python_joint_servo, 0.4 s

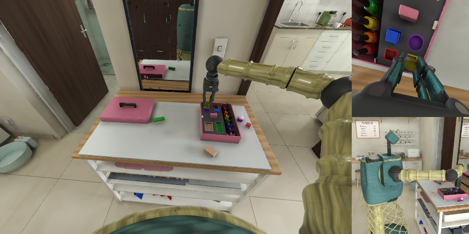R joints 101 49 77 93 97 85 -124, 808 -290 101, -1 0 -100, 23 97 -1, 25. Torso joints 583. Base. Head -7 43. Camera 133 -11 618, 73 -9 -68, -12 -99 0
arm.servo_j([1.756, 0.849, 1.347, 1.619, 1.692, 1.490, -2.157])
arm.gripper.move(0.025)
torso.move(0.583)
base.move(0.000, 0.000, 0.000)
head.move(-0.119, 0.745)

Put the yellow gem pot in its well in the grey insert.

arm.servo_j([1.748, 0.849, 1.341, 1.621, 1.686, 1.478, -2.155])
arm.gripper.move(0.018)
